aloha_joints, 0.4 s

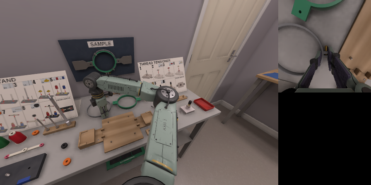R joints 17 98 -82 103 100 -96 -51, 630 284 9, 0 0 -100, -67 -74 0, 18. Torso joints 595. Base. Camera 243 10 481, 80 9 -59, 11 -99 0
[0.297, 1.711, -1.424, 1.793, 1.744, -1.683, -0.888, 0.15, 0.595, 0.000, 0.000, 0.000]

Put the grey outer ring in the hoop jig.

[0.390, 1.751, -1.329, 1.914, 1.826, -1.733, -0.775, 0.00, 0.596, 0.000, 0.000, 0.000]
